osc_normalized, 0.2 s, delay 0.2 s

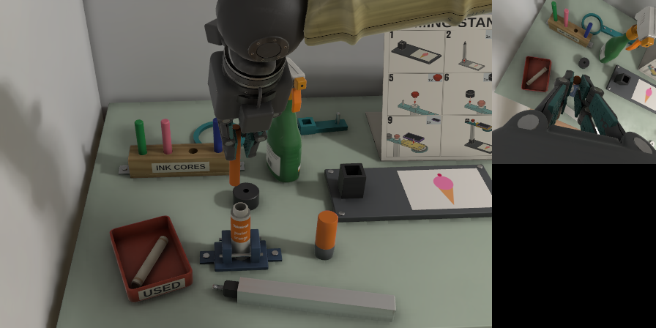R 843 76 223, 43 -7 -90, -18 -98 -1, 13. Camera 277 315 663, 72 -32 -62, -40 -92 0

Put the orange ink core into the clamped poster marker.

[-0.012, 0.001, -0.016, 0.000, 0.000, 0.000, 0.81]
